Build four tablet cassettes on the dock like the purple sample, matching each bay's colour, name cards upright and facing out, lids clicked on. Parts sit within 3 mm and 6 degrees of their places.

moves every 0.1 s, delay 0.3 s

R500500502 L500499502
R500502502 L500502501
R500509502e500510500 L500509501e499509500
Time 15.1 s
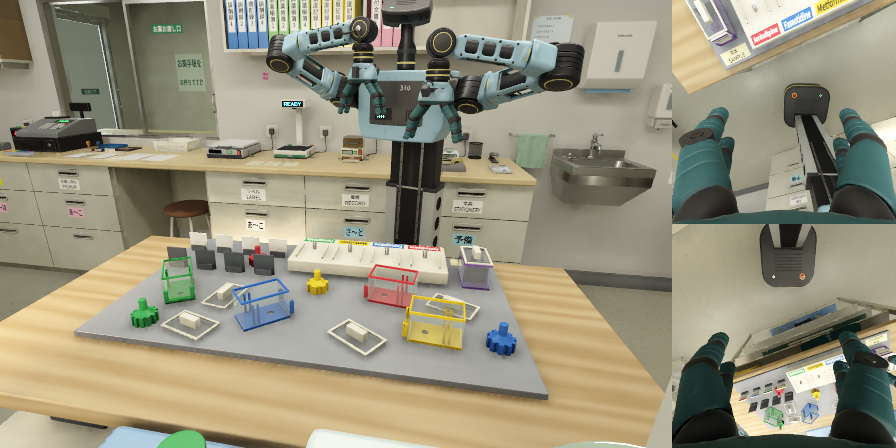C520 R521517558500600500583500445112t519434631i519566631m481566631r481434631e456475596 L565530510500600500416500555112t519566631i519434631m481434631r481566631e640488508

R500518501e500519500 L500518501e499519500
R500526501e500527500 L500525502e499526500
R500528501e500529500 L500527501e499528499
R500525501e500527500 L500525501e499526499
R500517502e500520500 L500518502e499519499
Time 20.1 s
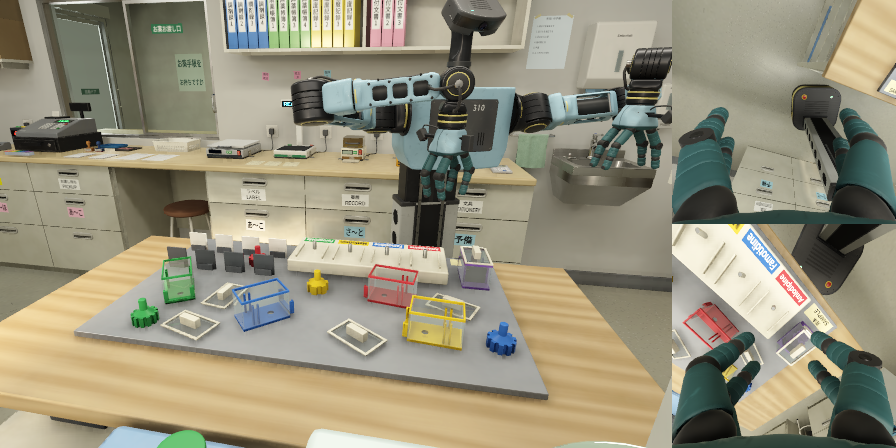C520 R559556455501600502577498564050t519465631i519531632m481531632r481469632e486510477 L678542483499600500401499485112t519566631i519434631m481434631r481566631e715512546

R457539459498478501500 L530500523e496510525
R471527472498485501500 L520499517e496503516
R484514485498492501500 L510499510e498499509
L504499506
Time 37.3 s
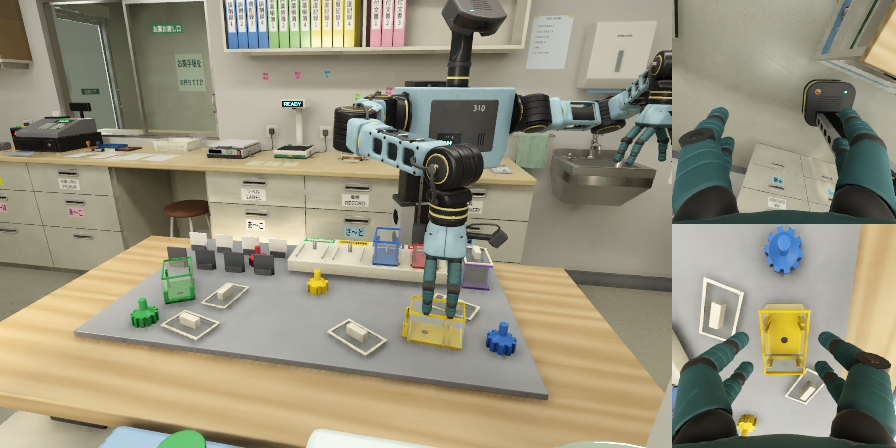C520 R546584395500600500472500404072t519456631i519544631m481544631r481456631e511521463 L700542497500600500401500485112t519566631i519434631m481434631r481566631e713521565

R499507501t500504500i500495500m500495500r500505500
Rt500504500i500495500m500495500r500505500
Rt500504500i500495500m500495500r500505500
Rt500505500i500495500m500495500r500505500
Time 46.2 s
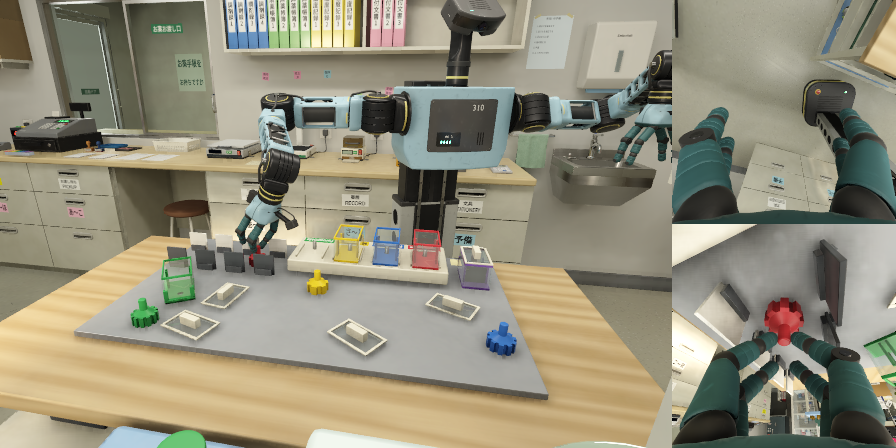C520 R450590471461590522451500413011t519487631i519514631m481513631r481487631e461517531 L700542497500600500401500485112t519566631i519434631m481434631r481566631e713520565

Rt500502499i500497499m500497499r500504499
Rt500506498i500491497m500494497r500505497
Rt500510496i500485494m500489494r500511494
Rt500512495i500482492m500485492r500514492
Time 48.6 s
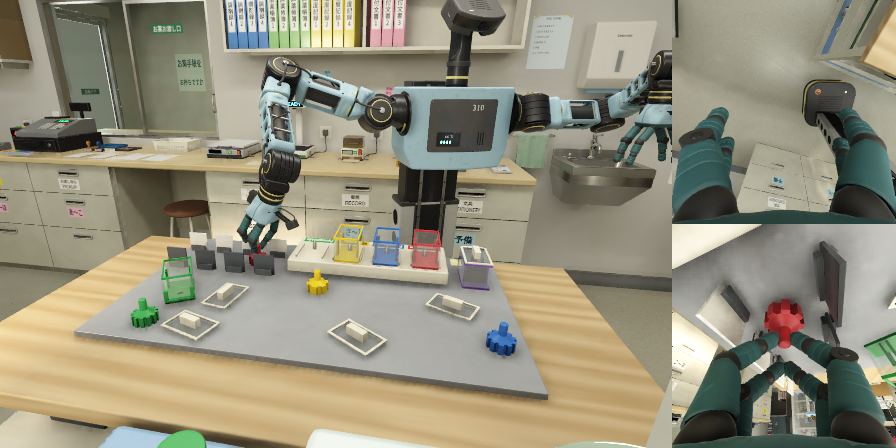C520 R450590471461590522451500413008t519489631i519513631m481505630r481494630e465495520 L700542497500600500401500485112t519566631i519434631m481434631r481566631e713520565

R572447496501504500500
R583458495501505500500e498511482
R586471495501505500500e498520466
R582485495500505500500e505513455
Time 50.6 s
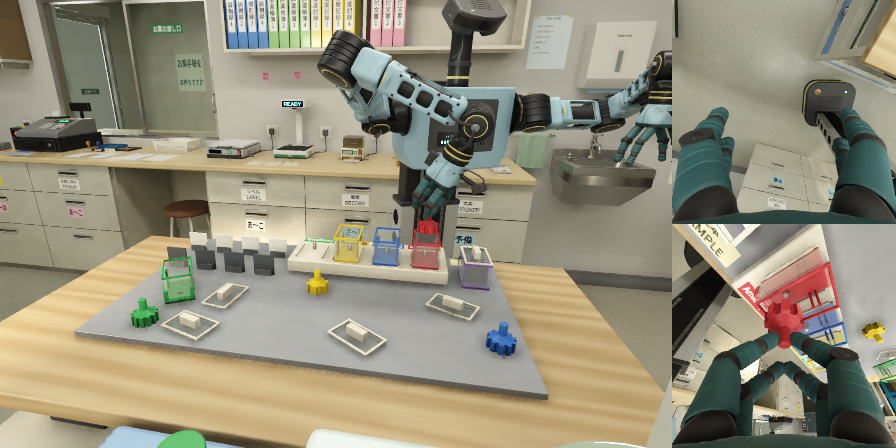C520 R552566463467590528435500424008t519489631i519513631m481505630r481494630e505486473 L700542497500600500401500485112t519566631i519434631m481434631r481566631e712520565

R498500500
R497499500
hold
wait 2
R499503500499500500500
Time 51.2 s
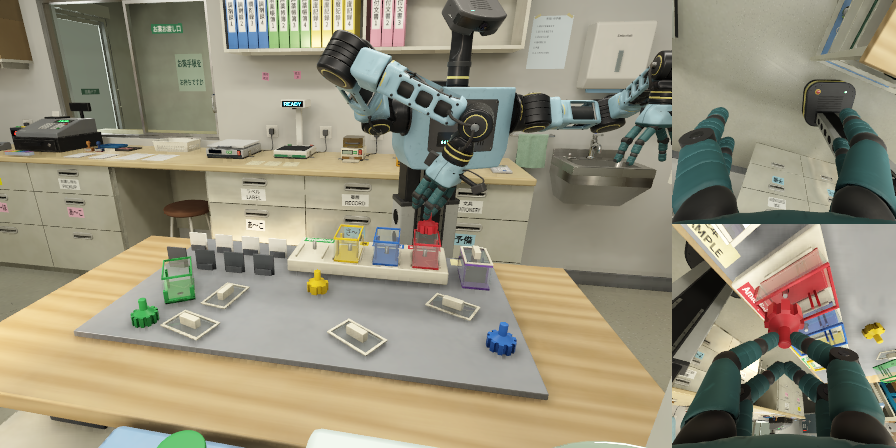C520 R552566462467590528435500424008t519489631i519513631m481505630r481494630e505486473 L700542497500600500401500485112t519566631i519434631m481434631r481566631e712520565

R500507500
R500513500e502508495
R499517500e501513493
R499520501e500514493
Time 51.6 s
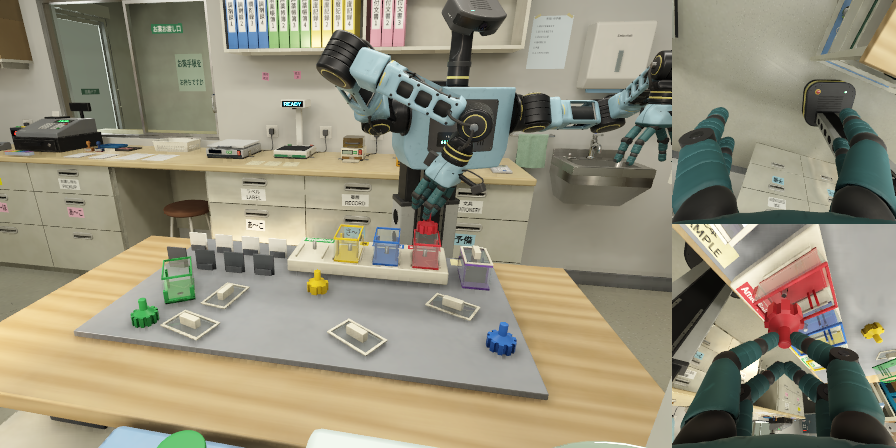C520 R552566462467590528435500424008t519489631i519513631m481505630r481494630e505486474 L700542497500600500401500485112t519566631i519434631m481434631r481566631e712520565

R499521501e501514493
R499519501e501513494
R499516501e501511495
R499512501e500509496
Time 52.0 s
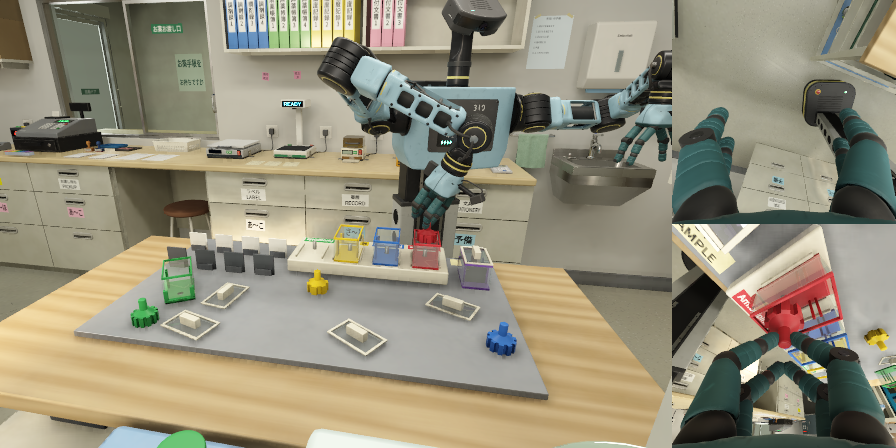C520 R552572462467590528435500424008t519489631i519513631m481505630r481494630e505490472 L700542497500600500401500485112t519566631i519434631m481434631r481566631e712520565

R499509501t500508497i500486494m500490495r500510495
Rt500503499i500495498m500496498r500503498
R499502501t500499500i500501500m500501500r500499500
Rt500497500i500503500m500503500r500497500
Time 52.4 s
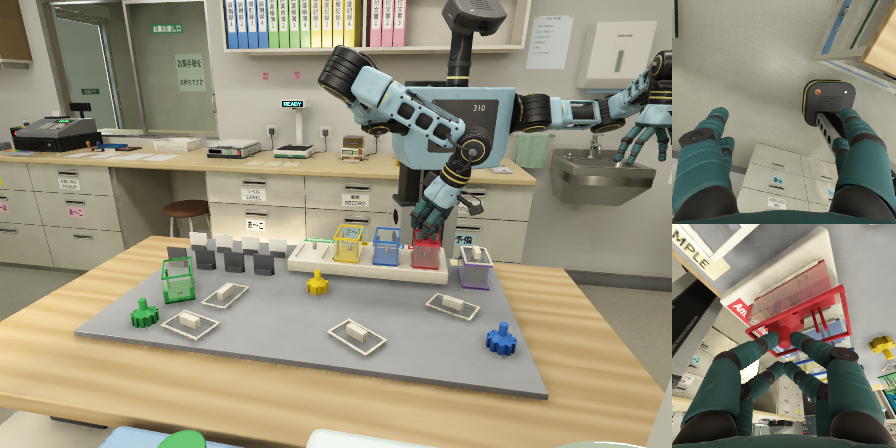C520 R552578462467590528435500424008t519489631i519513631m481505630r481494630e505494470 L700542497500600500401500485112t519566631i519434631m481434631r481566631e712520565

Rt500495500i500504500m500505500r500496500
hold
Rt500499500i500501500m500506500r500494500
Ri500499500m500506501r500495501
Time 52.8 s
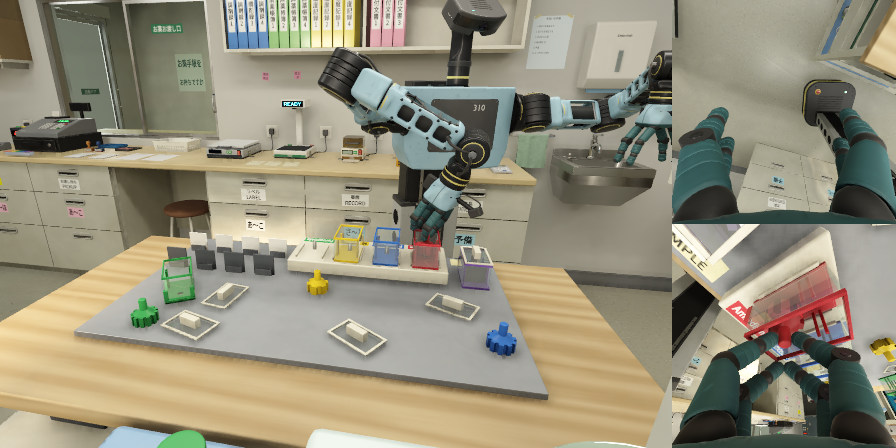C520 R552579462467590528435500424014t519486631i519516631m481508630r481491630e505495469 L700542497500600500401500485112t519566631i519434631m481434631r481566631e712520565

Rt500501500r500495501
hold
hold
R499495501m500501500
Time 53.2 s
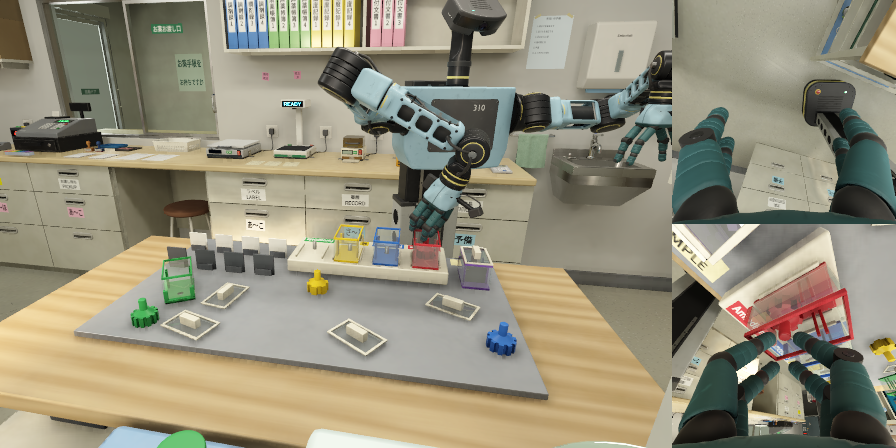C520 R552579462467590528435500424016t519484631i519517631m481514631r481487631e505495469 L700542497500600500401500485112t519566631i519434631m481434631r481566631e712520565

R499487501
R499474501
R499463501
R499456501
R498455501e493485511
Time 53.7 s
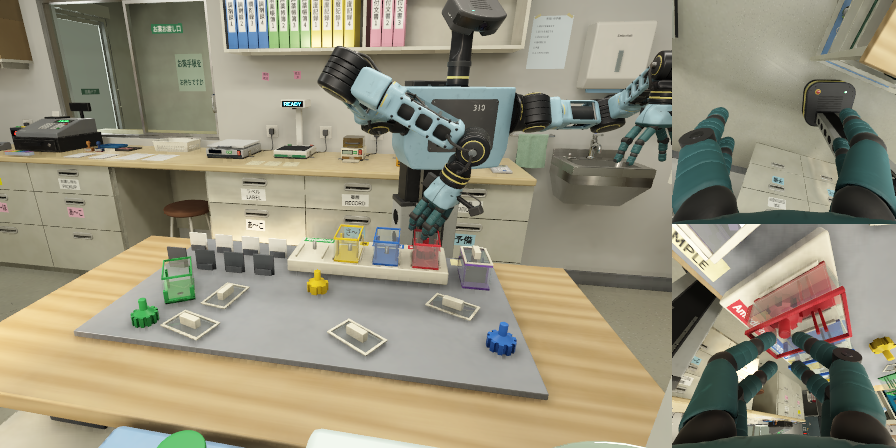C520 R552576462467590528435500424015t519484631i519516631m481516631r481485631e505493470 L700542497500600500401500485112t519566631i519434631m481434631r481566631e712520565

R498463501e495490508
R498474501
R499486501
hold
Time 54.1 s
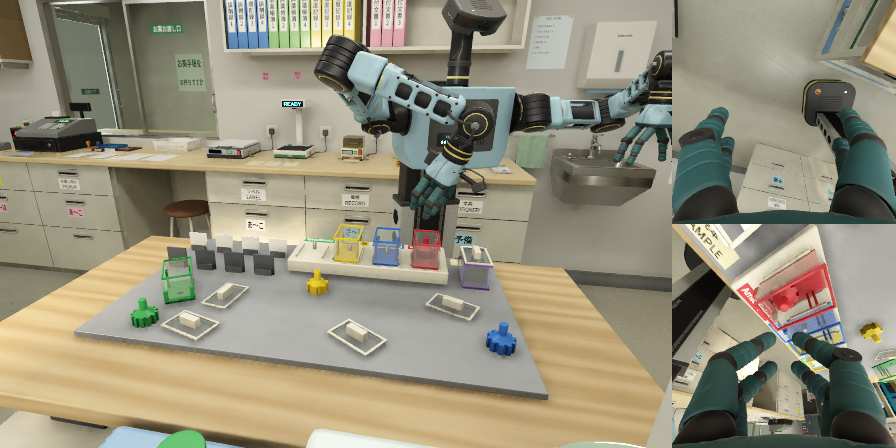C520 R552563462467590527435500424015t519484631i519516631m481516631r481485631e503488474 L700542497500600500401500485112t519566631i519434631m481434631r481566631e712520565

hold
hold
hold
R495499499499501500500
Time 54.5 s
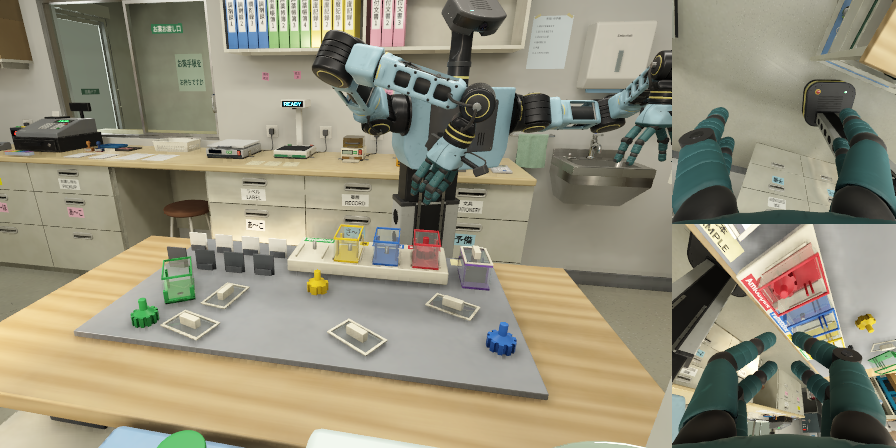C520 R552556462467590528435500424015t519484631i519516631m481516631r481485631e502486475 L700542497500600500401500485112t519566631i519434631m481434631r481566631e712520565

R488496496497503501500
R477491490495506502500e487493511
R464487486492509504500e481489519
R451482483490512505500e473487527
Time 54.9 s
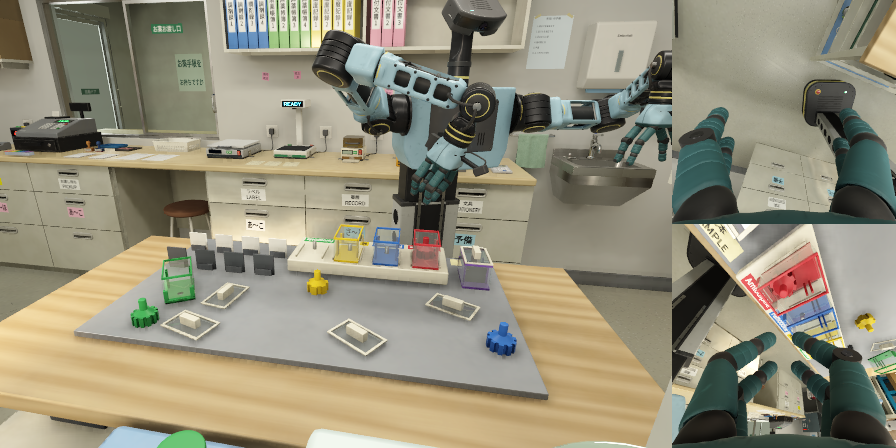C520 R551556462467590527435499424015t519484631i519516631m481516631r481485631e502486475 L700542497500600500401500485112t519566631i519434631m481434631r481566631e712520565

R440479484489514505500e466488535
R432476487488516504500e461492542
R427478493488518502500e457498548
R427482501489518500500e455508552
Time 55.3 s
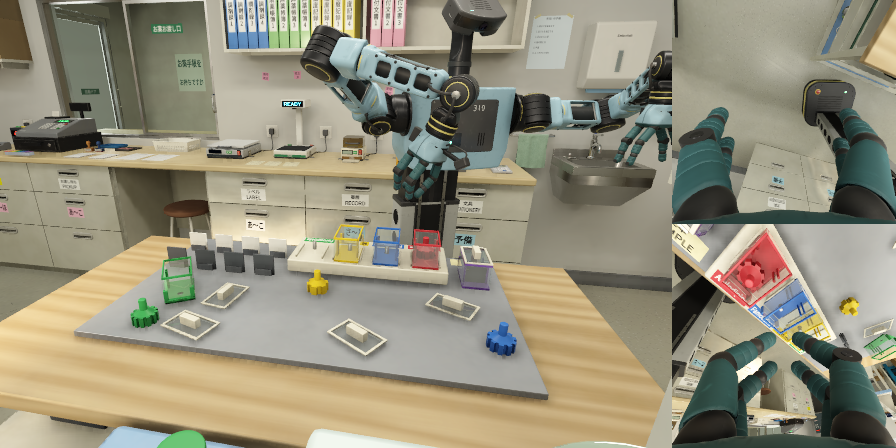C520 R539552456466591523427490433015t519484631i519516631m481516631r481485631e495483481 L700542497500600500401500485112t519566631i519434631m481434631r481566631e712520565

R432489507490517497500t500499500e456518552
R442498512491515494500e459530548
R455507514493512492500e464540541
R472516513495508490500e470549531
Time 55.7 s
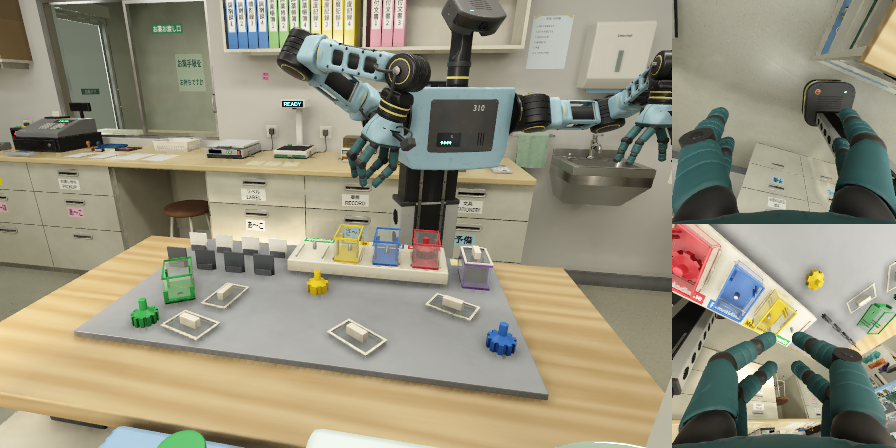C520 R514545454470594517415481452015t519484631i519516631m481516631r481485631e480482497 L700542497500600500401500485112t519566631i519434631m481434631r481566631e712520565

R488521509496503489500e478553519
R504523504496498488500e485554509
R517521500496493489500e491553497
R527518497496490490500e499549488
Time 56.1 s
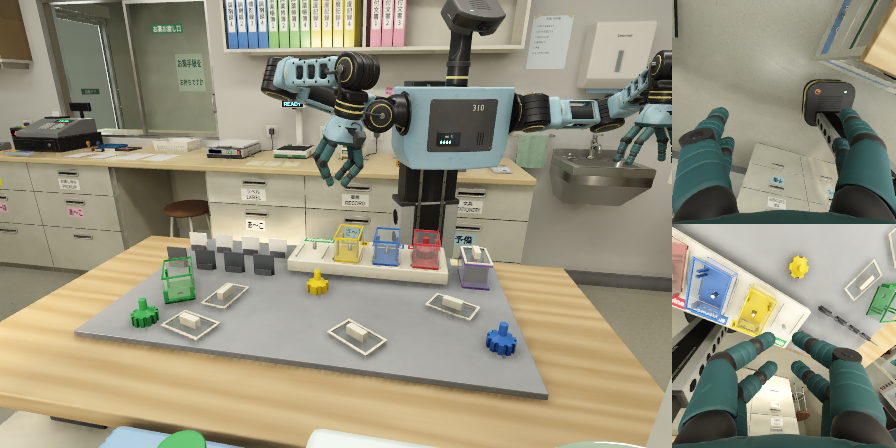C520 R500547458483598512407488465016t519484631i519516631m481516631r481485631e466496512 L700542497500600500401500485112t519566631i519434631m481434631r481566631e712520565

R533513495496488493500e504543480 Le501501500
R534509493495487494500e508535476
R533504493495487496500e508526478
R528502494496489497500e509518479
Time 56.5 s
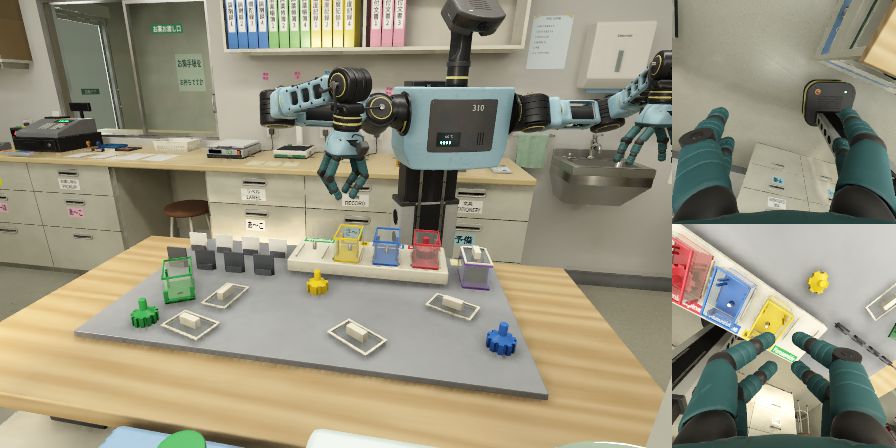C520 R506555457495600507409499459016t519484631i519516631m481516631r481485631e463514513 L700542497500600500401500485112t519566631i519434631m481434631r481566631e713520565

R522500496497492498500
R514499498498495499500
hold
R501499501499499499500
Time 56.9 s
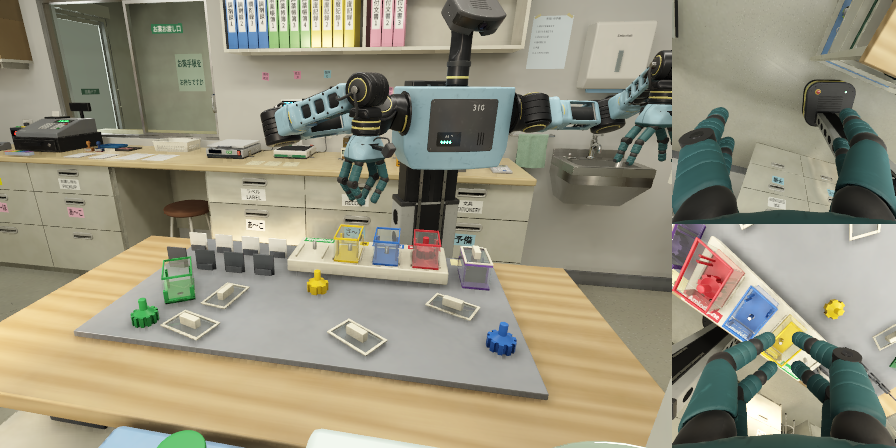C520 R517556455499600502416500446016t519484631i519516631m481516631r481485631e465525506 L700542497500600500401500485112t519566631i519434631m481434631r481566631e713521565

R499500501
R499500501
hold
R500500500t500498500i500502500m500503500r500497500
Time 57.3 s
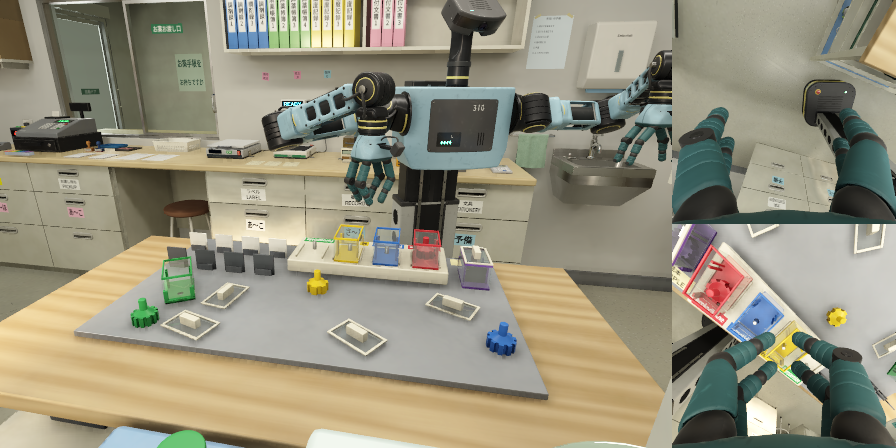C520 R520556454500600500418500443016t519484631i519516631m481516631r481485631e467527503 L700542497500600500401500485112t519566631i519434631m481434631r481566631e713521565

R504502496499500500500
R509505489498501499500e506507489
R519511476496501497500e513514479
R529516463494501496500e518515471
R539521450492502495500e527520463
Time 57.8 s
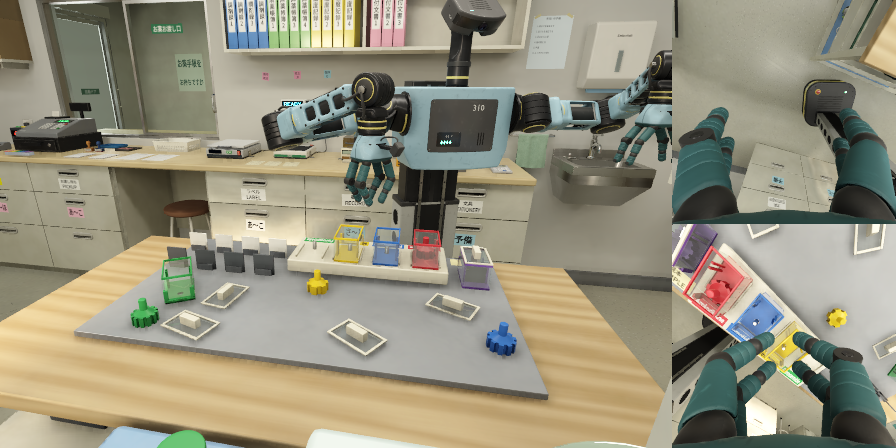C520 R520557454500600500418500443018t519482631i519517631m481517631r481483631e467527502 L700542497500600500401500485112t519566631i519434631m481434631r481566631e713521565

R547524441490502494500e534523460
R551525436488502493500
R553526434487502493500
R553526433487503493500
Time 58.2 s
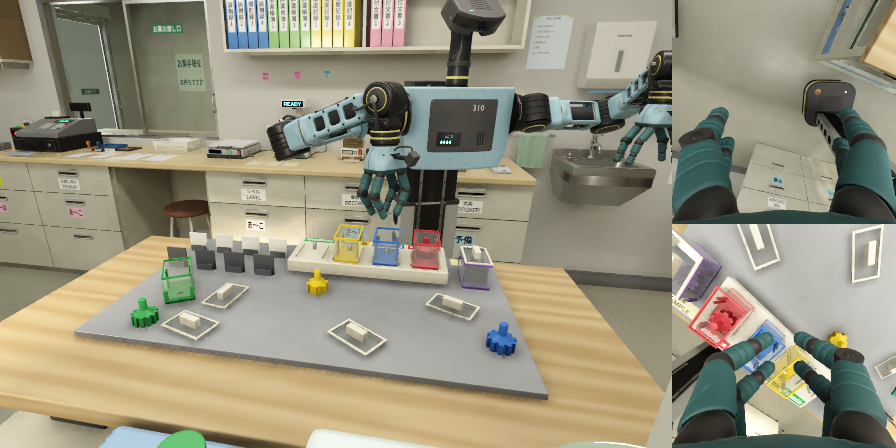C520 R531563439505600493417500445020t519482631i519518631m481519631r481482631e476534489 L700542497500600500401500485112t519566631i519434631m481434631r481566631e713521565

R553526433487503492500
R552526433487503492500
R551526435487502493500
R547525441488502494500
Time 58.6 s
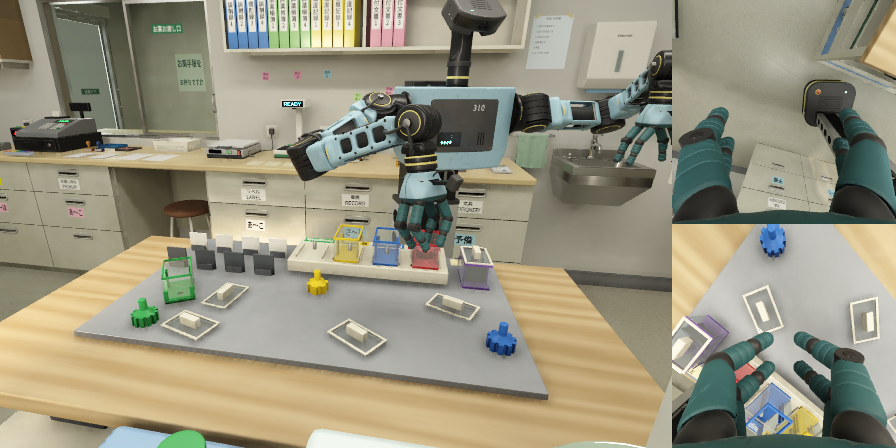C520 R547571419511598483415500447020t519482631i519518631m481519631r481482631e488540479 L700542497500600500401500485112t519566631i519434631m481434631r481566631e713521565

R541522449489502495500
R530516462491502496500
R519511475493501497500
R509506487
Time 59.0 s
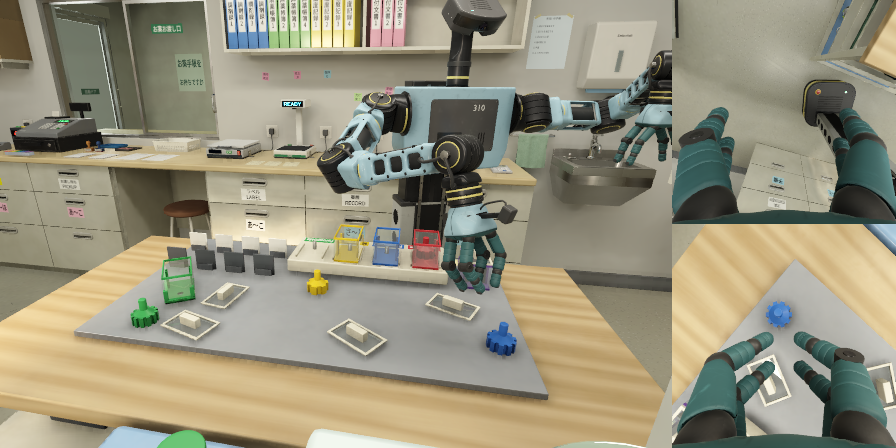C520 R565580396518594470414501449020t519482631i519518631m481519631r481482631e507544470 L700542497500600500401500485112t519566631i519434631m481434631r481566631e713521565

hold
hold
hold
hold
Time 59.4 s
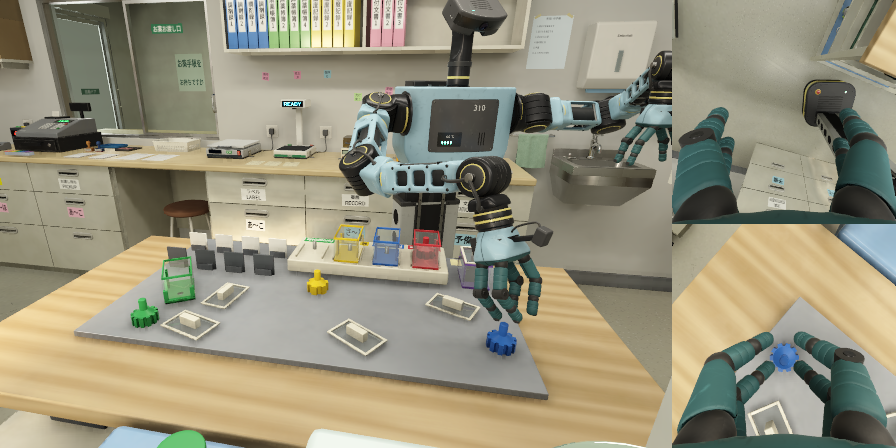C520 R574585385521591463413500450020t519482631i519518631m481519631r481482631e517544467 L701542497500600500401500485112t519566631i519434631m481434631r481566631e712521565

R499503501500496499500
R499506501500492499500
R499510501499491499500
R499513501499493500500t500505500i500494500m500495500r500505500
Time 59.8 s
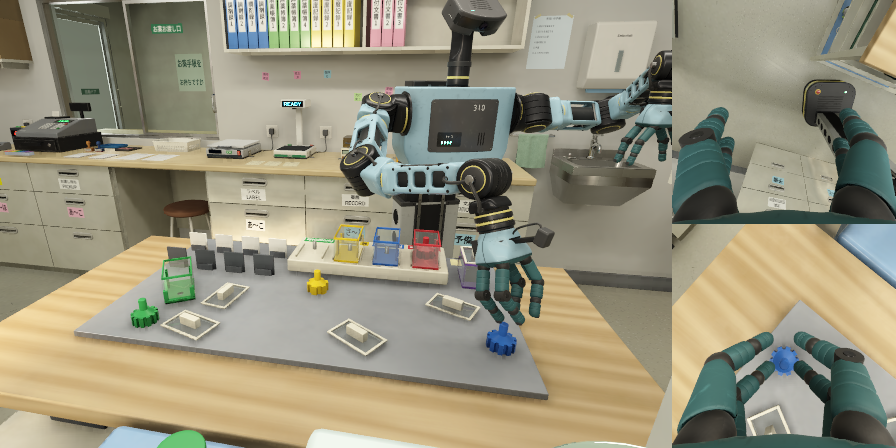C520 R574585385521590462413500450020t519482631i519518631m481519631r481482631e518544467 L700542497500600500401500485112t519566631i519434631m481434631r481566631e713521565

R499512501500496500500
R499509501500498500500t500505500i500494500m500495500r500505500
R499505501t500505500i500494500m500495500r500505500
Rt500505500i500494500m500495500r500505500
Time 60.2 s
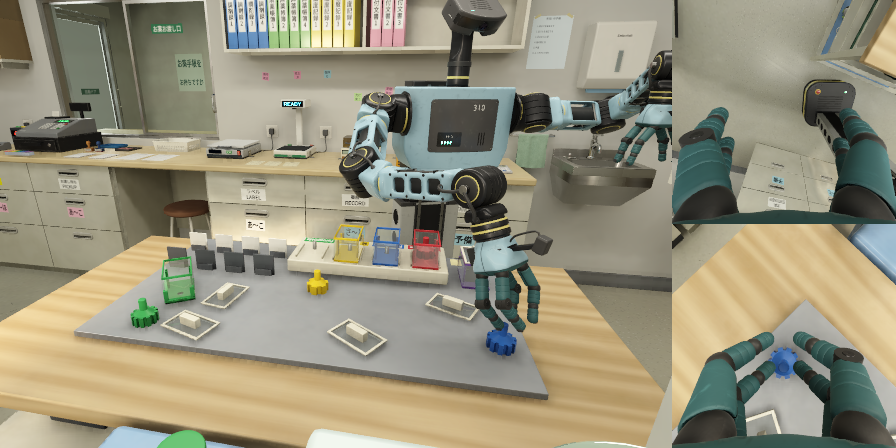C520 R574589385525590464418500442016t519484631i519516632m481517631r481483631e517545468 L700542497500600500401500485112t519566631i519434631m481434631r481566631e713521565

Rt500505500i500494500m500499500r500501500
Rt500505500i500494500
Rt500505500m500500499r500500499
Rt500501499i500496498m500494498r500506498
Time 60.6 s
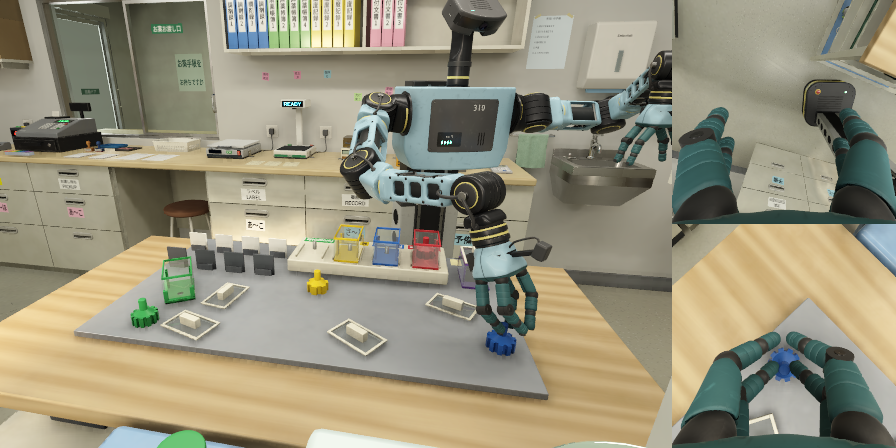C520 R574590385526590464419500441003t519490631i519509632m481513632r481487632e518546468 L700542497500600500401500485112t519566631i519434631m481434631r481566631e713521565

Rt500504497i500492495m500489496r500511496
Rt500501498i500495497m500492498r500508498
Rt500502499m500493498
R498498502
R498492503500499500500
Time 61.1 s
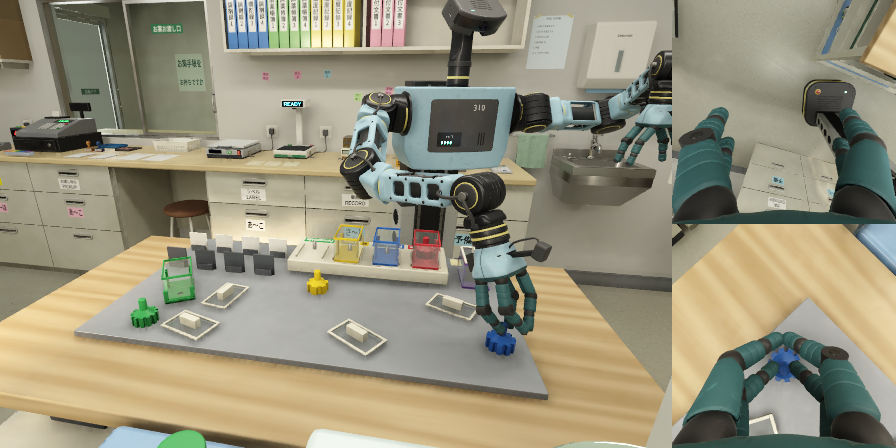C520 R574591385526590464419500441000t519492630i519505631m481513631r481487631e518546468 L700542497500600500401500485112t519566631i519434631m481434631r481566631e712521565

R496483507500497500500
R490467518500492500500
R484453533500485500500
R474445552500476500500e449491514
R466446568500468500500e440489522
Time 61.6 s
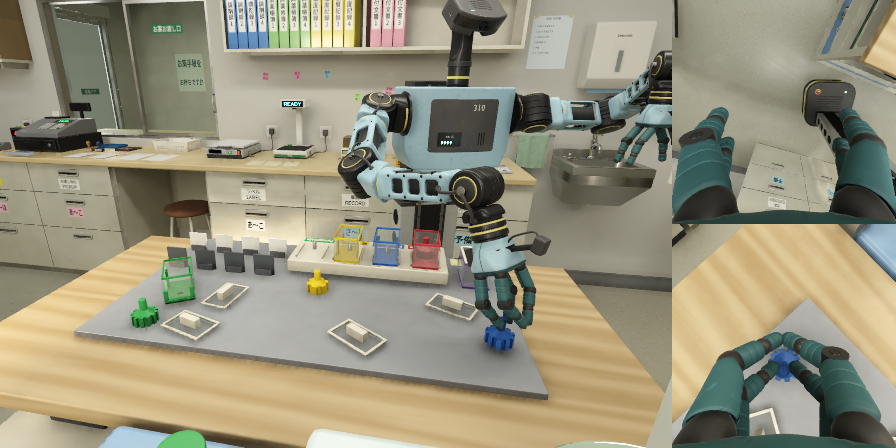C520 R573587386526590465420500440000t519492631i519505631m481513632r481487632e516546468 L700542497500600500401500485112t519566631i519434631m481434631r481566631e713521565

R461459579501462500500
R459473584501459501500
R459487585501458501500
R460495585501458501500t500502499i500497498
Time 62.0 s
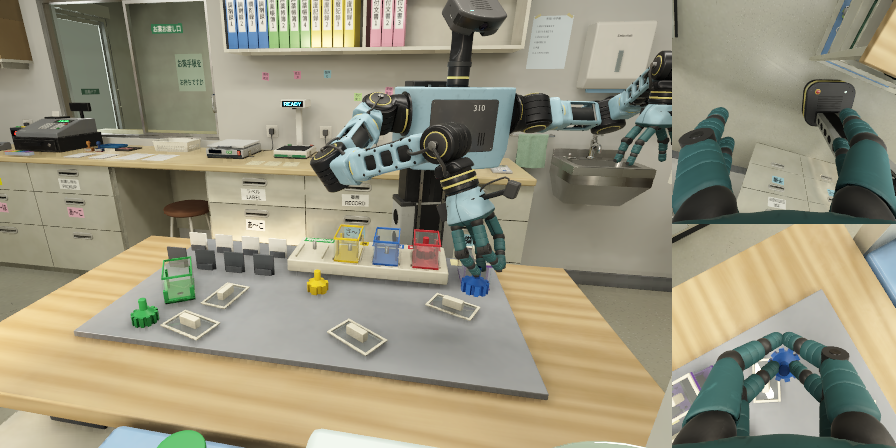C520 R565569404535589472440499420000t519492631i519505631m481513632r481487632e500544473 L700542497500600500401500485112t519566631i519434631m481434631r481566631e712521565

R460499585502459501500
R461500585502459501500
R464500579502461501500
R468500571502465501500
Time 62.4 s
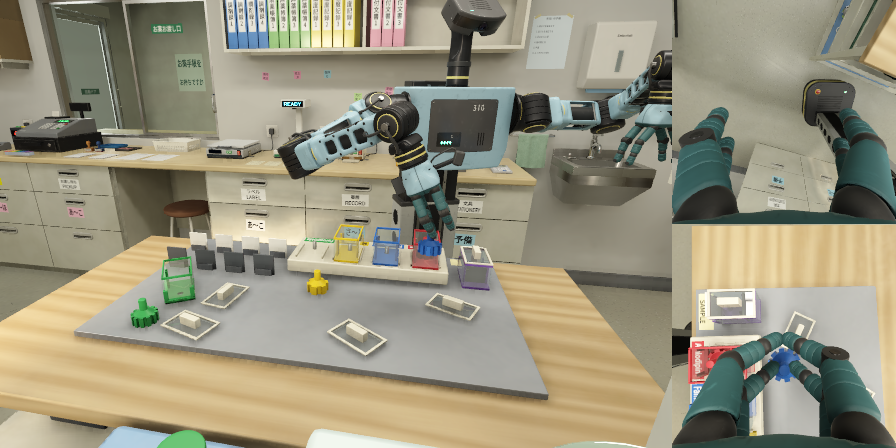C520 R551565433543590491484497401000t519492630i519505631m481513632r481487632e479540488 L700542497500600500401500485112t519566631i519434631m481434631r481566631e713521565

R476501554502474501500
R484503537502482500500
R491503520
hold
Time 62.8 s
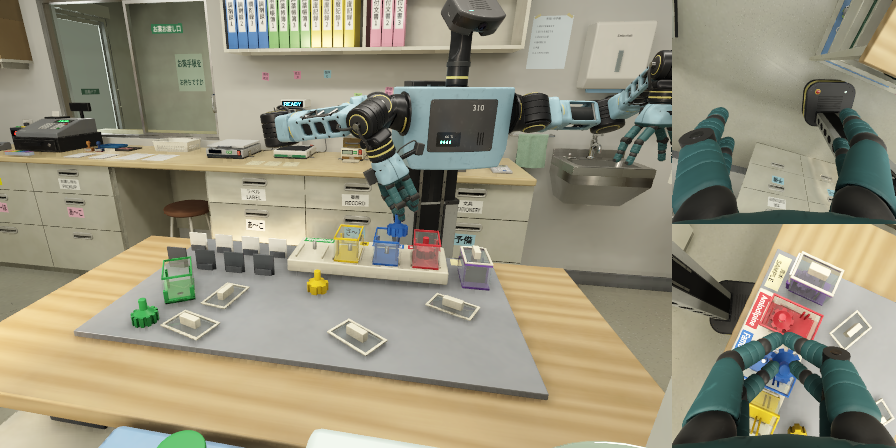C520 R539565459542590510528498404000t519492630i519506630m481513632r481487632e465526507 L700542497500600500401500485112t519566631i519434631m481434631r481566631e713521565

hold
R499500501500499500500
hold
hold
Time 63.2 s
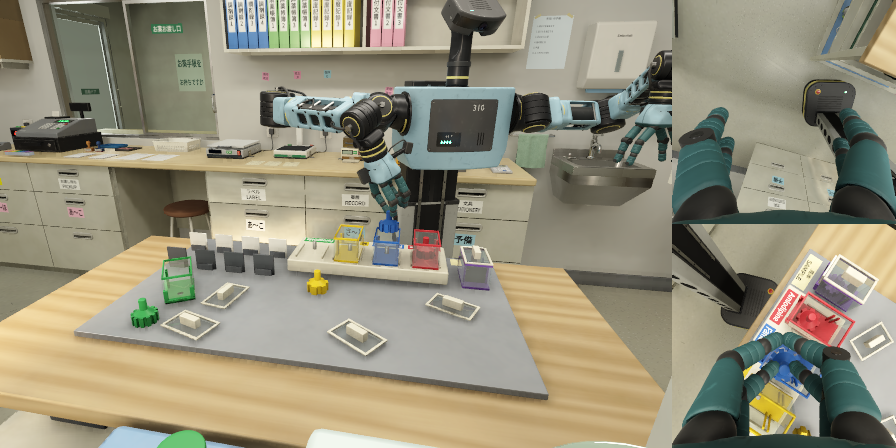C520 R536566466540590516538499408000t519492630i519506630m481513632r481487632e463514514 L700542497500600500401500485112t519566631i519434631m481434631r481566631e713521564

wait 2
R499502501
R499505501
R499511501
R500516501501500500500
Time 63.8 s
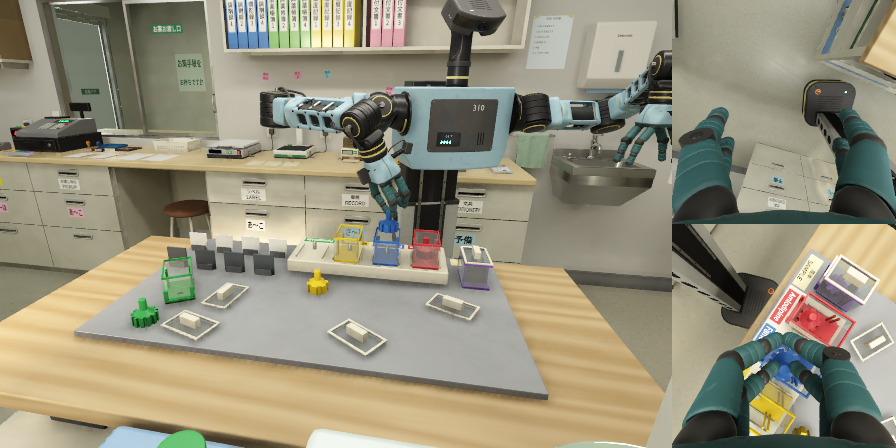C520 R536566466540590516539499408000t519492630i519506630m481513632r481487632e463514514 L700542497500600500401500485112t519566631i519434631m481434631r481566631e713521564

R500519501
R500520501500500500500
R500519501
R500516501
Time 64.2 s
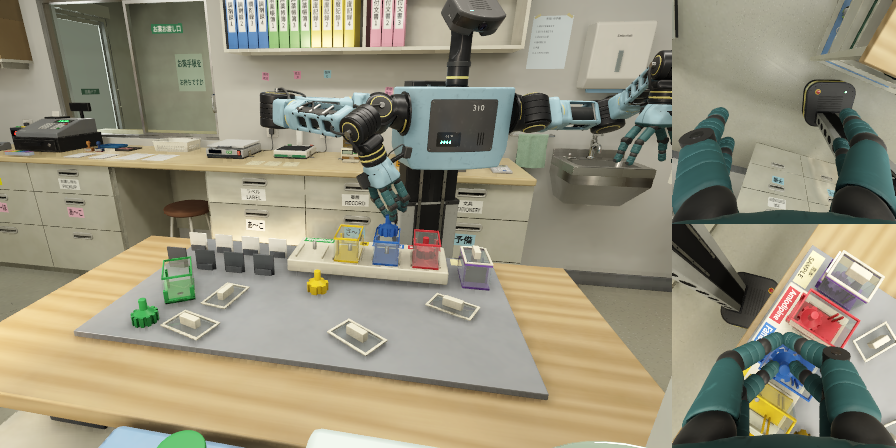C520 R536569466540590516539499408000t519492630i519506630m481513632r481487632e463515514 L700542497500600500401500485112t519566631i519434631m481434631r481566631e713521564

R500512501
R499509501
Rt500499500i500500499m500496498r500504498
Rt500494500i500506500m500500499r500500499
